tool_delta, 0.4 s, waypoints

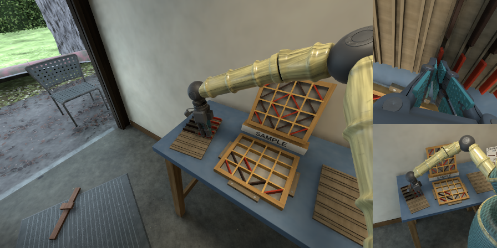R 76 568 607, 18 98 -9, 45 0 89, 5. Base. Camera 608, -3 64 77, 100 4 0

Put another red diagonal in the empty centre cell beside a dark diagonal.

R485496480499501498495 B500500500
